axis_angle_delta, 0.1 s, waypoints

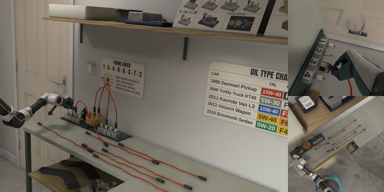R 731 -256 906, 67 -56 -50, 66 75 4, 2, tips 17 35 124, 16 59 126, 7 45 62, -10 43 56, -22 42 50. Base. Camera -1100 -1555 1595, 89 37 -25, 40 -91 6

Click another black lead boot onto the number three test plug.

position: -0.3 -0.2 -1.5; rotation: 0.78 -0.62 0.00 5.8; gripper: 0.0; thumb: 0.4 3.5 -1.7; index: 0.8 -3.5 -1.9; middle: 0.0 0.0 0.1; ring: 0.0 -0.1 0.1; little: 0.0 0.0 0.0
base: 0.0 -0.1 0.0
